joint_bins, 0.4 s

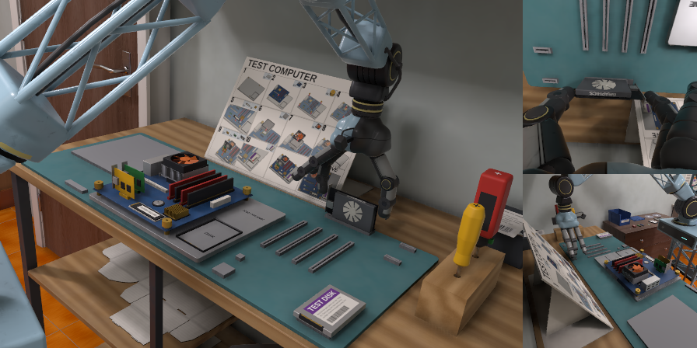R joints 16 45 31 83 -26 60 -83, 825 40 76, -1 -1 -100, -23 97 -1, 124, tips 0 -75 176, 30 125 157, 0 73 178, -30 124 157. Torso joints 464. Base. Camera 79 -598 514, 57 72 -39, 80 -59 8

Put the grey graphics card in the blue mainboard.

128 128 128 128 128 128 128 184 128 133 128 128 126 130 128 117 128 128 127 129 128 128 128 128
